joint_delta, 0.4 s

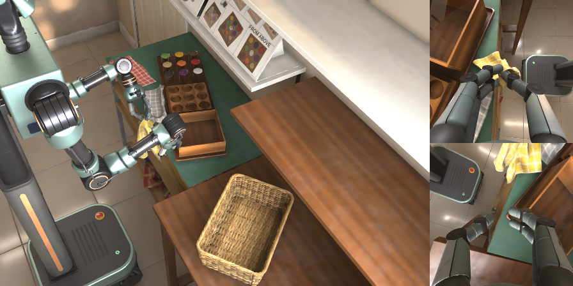R joints 5 -2 105 21 -107 -19, 441 -145 112, 2 36 -93, 90 40 18, 26, tips 0 -22 146, 12 21 147, -12 22 147. L joints 1 -6 101 29 -96 3, 437 76 92, 7 -56 -82, -100 0 -9, 0, tips 0 7 146, 12 -5 147, -12 0 144. Torso joints 800. Base. Camera -13 -1211 1484, 35 55 -76, 86 -51 3

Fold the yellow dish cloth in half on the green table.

R491486500505533337484t500508500i500490500m500492500 L489499496498512492500t500467478i500526484m500521489 B500500500
